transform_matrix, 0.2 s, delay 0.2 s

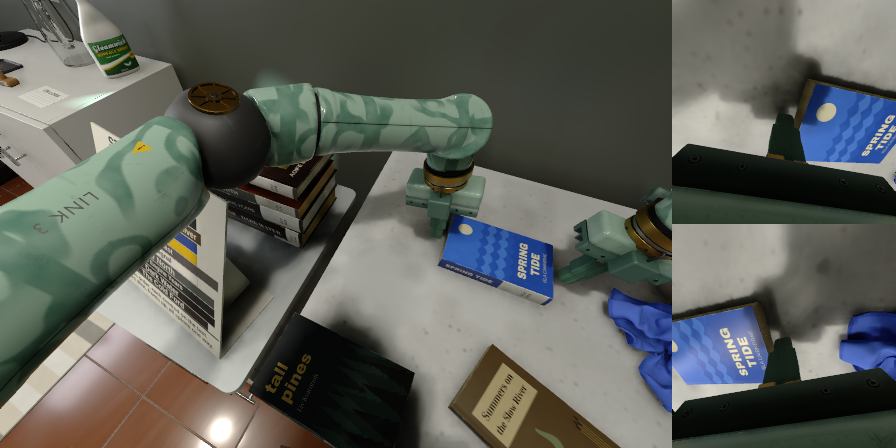R 497 -337 778, 5 17 -98, -28 -94 -18, 0. L 561 -130 776, -5 -17 -98, -27 -95 18, 0. Base. Head 9 52. Camera 225 11 1188, 61 9 -78, 15 -99 0
right matrix: 0.958 -0.280 0.053 0.497 -0.285 -0.943 0.173 -0.337 0.002 -0.182 -0.983 0.778; gripper: 0.000
left matrix: 0.960 -0.275 -0.048 0.561 -0.279 -0.945 -0.169 -0.130 0.001 0.176 -0.984 0.776; gripper: 0.000
base: 0.000 0.000 0.000
head: 0.150 0.900

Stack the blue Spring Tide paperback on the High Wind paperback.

right matrix: 0.958 -0.280 0.056 0.501 -0.286 -0.943 0.173 -0.324 0.004 -0.182 -0.983 0.767
left matrix: 0.960 -0.275 -0.046 0.557 -0.278 -0.945 -0.170 -0.144 0.003 0.176 -0.984 0.765
